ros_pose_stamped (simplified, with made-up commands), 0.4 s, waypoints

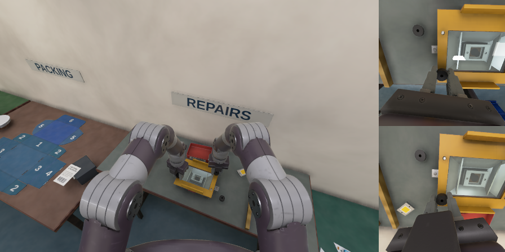R 502 -125 1056, 1 0 -100, 10 99 0, 27. L 480 70 1054, 1 0 -100, -49 -87 0, 26. Base. Camera 27 2 1839, 72 2 -69, 3 -100 0
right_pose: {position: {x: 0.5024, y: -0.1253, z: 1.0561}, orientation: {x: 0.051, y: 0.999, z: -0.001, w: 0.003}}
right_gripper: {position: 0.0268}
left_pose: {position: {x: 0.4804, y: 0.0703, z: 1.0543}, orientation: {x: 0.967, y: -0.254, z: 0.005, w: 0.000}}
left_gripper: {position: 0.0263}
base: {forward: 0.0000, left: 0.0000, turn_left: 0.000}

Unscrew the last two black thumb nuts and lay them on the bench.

right_pose: {position: {x: 0.4918, y: -0.1581, z: 1.0753}, orientation: {x: 0.338, y: 0.941, z: 0.003, w: 0.004}}
right_gripper: {position: 0.0000}
left_pose: {position: {x: 0.4893, y: 0.1029, z: 1.0742}, orientation: {x: 0.873, y: -0.488, z: 0.005, w: -0.002}}
left_gripper: {position: 0.0002}
base: {forward: -0.0001, left: 0.0001, turn_left: 0.000}
